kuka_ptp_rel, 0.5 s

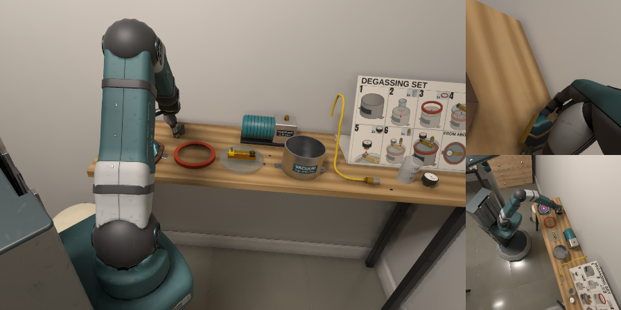R joints -45 30 104 7 -23, 486 425 17, 22 -11 -97, 45 89 0, 34, tips 15 13 124, 15 80 126, 7 44 71. Torso joints 482. Camera -74 -358 610, 61 53 -59, 69 -73 6

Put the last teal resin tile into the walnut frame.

PTP_REL {A1 -3.07, A2 -3.08, A3 10.25, A4 -15.72, A5 -22.62}
GRIP(30.0)
